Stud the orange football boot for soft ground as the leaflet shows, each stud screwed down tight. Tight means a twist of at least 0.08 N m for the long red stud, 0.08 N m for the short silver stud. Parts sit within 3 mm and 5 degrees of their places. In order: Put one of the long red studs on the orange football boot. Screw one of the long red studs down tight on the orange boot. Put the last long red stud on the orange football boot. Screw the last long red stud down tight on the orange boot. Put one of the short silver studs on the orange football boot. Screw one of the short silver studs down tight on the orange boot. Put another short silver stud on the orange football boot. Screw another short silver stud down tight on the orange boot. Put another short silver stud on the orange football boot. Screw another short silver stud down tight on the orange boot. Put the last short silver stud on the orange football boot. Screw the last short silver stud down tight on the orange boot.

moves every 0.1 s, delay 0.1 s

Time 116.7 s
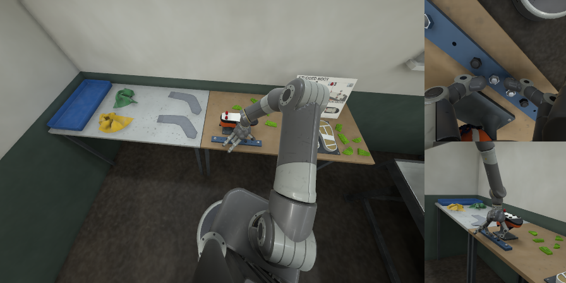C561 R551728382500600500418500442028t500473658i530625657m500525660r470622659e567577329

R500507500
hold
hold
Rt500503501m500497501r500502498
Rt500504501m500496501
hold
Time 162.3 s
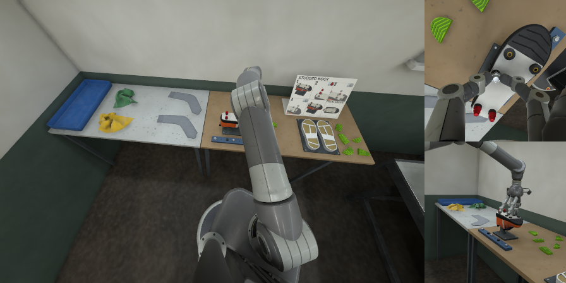C561 R553689416499600501516501401013t500482676i530626655m500518676r470626655e529580329

R500500498499512499500
hold
hold
Rt500497500m500505500
Rt500493499m500504499
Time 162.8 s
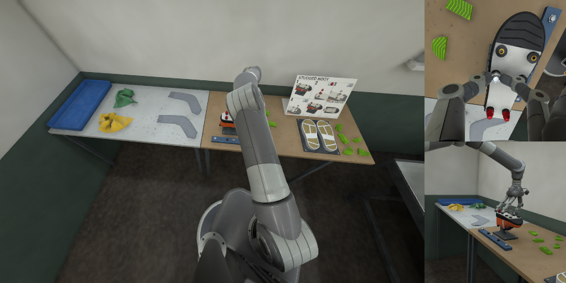C561 R553689416500600500505500400014t500482676i530626655m500519676r470626655e527581329

Rt500495498m500504499
Rt500495498m500505500
Rt500494500m500503501
Rt500496501m500502502
Rm500499502
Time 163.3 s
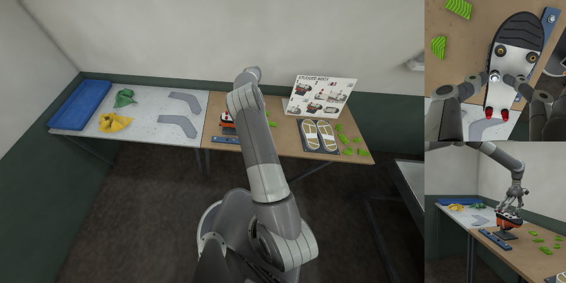C561 R553689416500600500505500400028t500473675i530626655m500525677r470626655e527581329

Rm500499501
Rt500500501m500500501
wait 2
R500500500500478500500
R500500500500456500500
R501499500500449501500
R501499500500449501500
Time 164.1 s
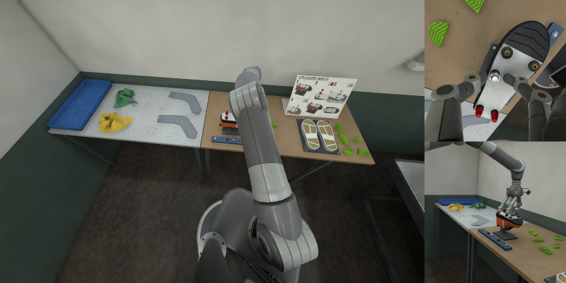C561 R553689416500600500547500412029t500473676i530626655m500525678r470626655e532579329

R500500500500449500500
R500500500500449500500
R500499500500449500500
R501499500500449500500
R500500500500449500500
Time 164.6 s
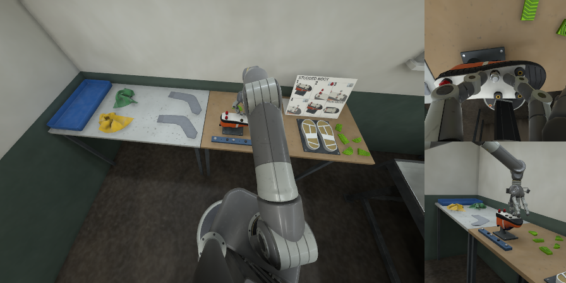C561 R553689416500600500600500492028t500473676i530626655m500525678r470626655e540575329

R500500500500449500500
R500500500500449500500
R500499500500449501500
R500500500499449500500
R500500500499449500500
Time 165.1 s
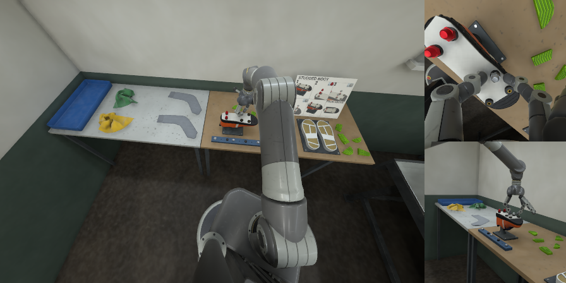C561 R553689416500600500560500580028t500473676i530626655m500525678r470626655e549574329

R499500500500449500500
R500500500500449500500
R500500499500449500500
R500500500500449500500
R500500500500449500500
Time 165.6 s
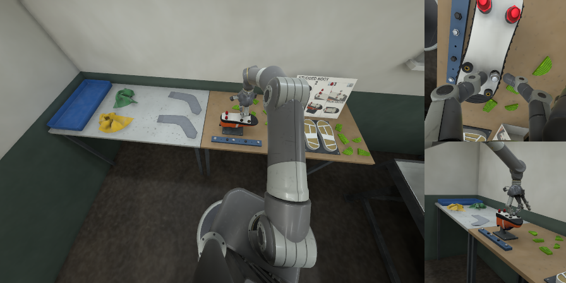C561 R553689416500600500465500594028t500473676i530626655m500525678r470626655e556574329

R500500499499449500500
R500500499499449500500
R501500500500449500500
R500500500500449500500
R500500499500449500500
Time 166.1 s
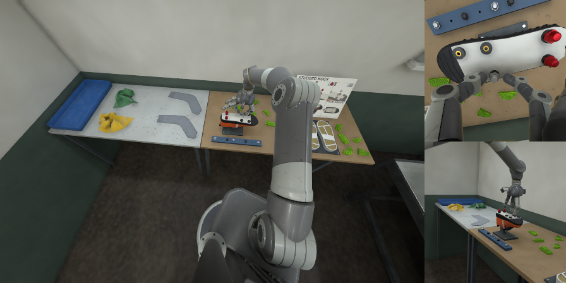C561 R553689416500600500402500521028t500473676i530626655m500525678r470626655e563575329

R500500500500449500500
R500500500500453500500
R501500500500471500500
hold
hold
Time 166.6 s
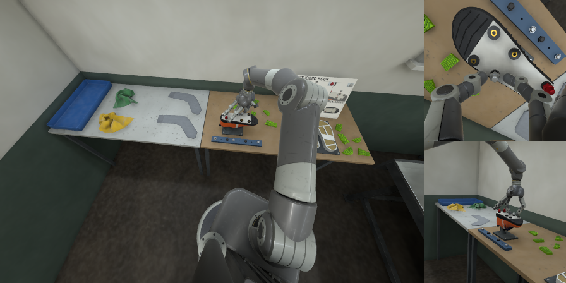C561 R553689416500600500415500447028t500473676i530626655m500525678r470626655e567577328

hold
Rt500521496m500486497
Rm500485496
Rt500521495m500485495
Rt500522492m500485494
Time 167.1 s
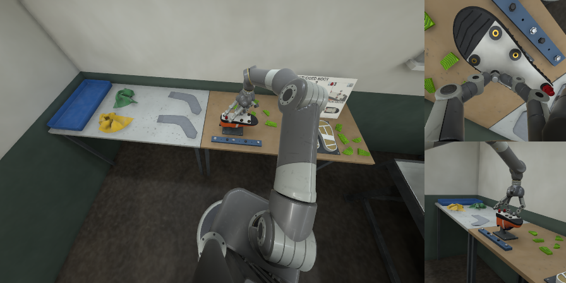C561 R553689416500600500415500448012t500483675i530626655m500518677r470626655e567577328

Rt500523491m500483493
hold
Rt500521491
R496500498m500481492
Rm500480492
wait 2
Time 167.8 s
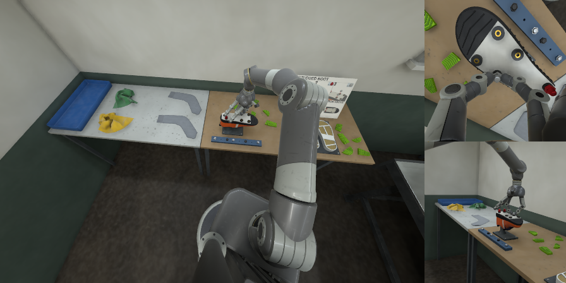C561 R554689417500600500415501448011t500486676i530626655m500520677r470626655e567577328

R496500498500521501500
R496500498500543501500
R496500498499550500500
R495500499499552500500
R495500500500553500500
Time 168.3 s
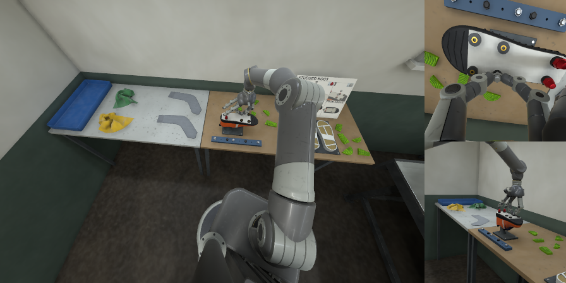C561 R554689416500600500402500518011t500486676i530626655m500520677r470626655e563576329

R496500501501552500500
R496500501501552501500
R496500502500552501500
R497500503500552500500
R497500503500553500500
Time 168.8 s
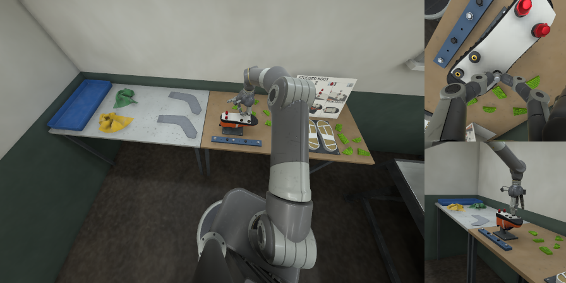C560 R553689416500600499463501593011t500485676i530626655m500520677r470626655e556574329

R498500503501553500500
R499500504501552500500
R500500504500552500500
R501500503500552500500
R501500503501553499500
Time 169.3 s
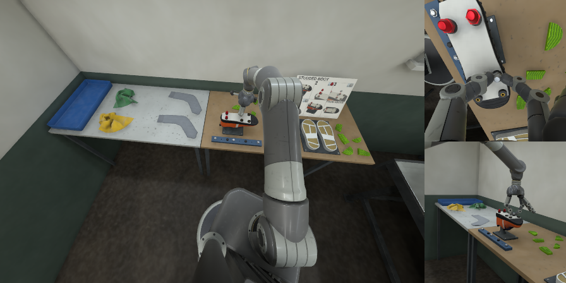C561 R553689416499600499559501581011t500485676i530626655m500520677r470626655e548574329

R502500502501554499500
R503500502500555499500
R503500501500555500500
R504500500500555500500
R504500499500555499500e480506500
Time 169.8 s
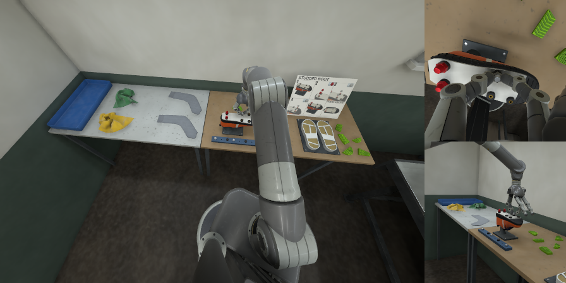C561 R552689416499600500599501489011t500486676i530626655m500520677r470626655e540576329

R504500499500555499500
R504500498500555499500
R503500497500549500500
R503500497500528500500
hold
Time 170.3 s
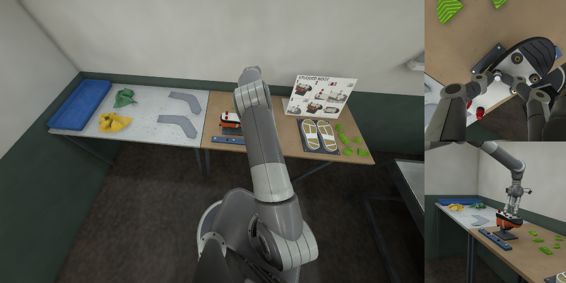C561 R552689417499600501556501417013t500485676i530626655m500521677r470626655e532579329

hold
Rt500514493i500498502m500487495r500498502
Rt500485498i500494505m500505498r500494505
Rt500491496i500493506m500488492r500493506
Rt500500493i500493506m500478487r500493506
Ri500492506m500480490r500492506
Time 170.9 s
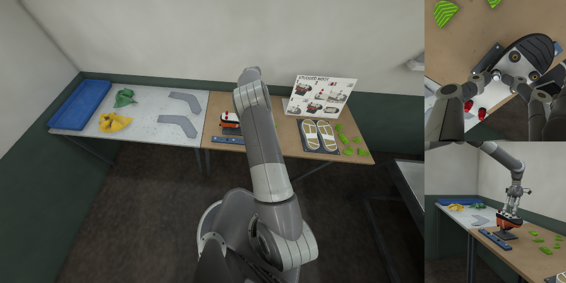C561 R553689416500600500555500417017t500477674i530621660m500517673r470621660e531579329

Rt500509491i500492506m500482481r500492506
Rt500511483i500492506m500487477r500492506
R498494501500493500500t500508481i500492505m500493482r500492505
R498483500500482500500t500503486i500492505m500498490r500492505
R499480497500469500500t500495495i500492505m500510503r500492505
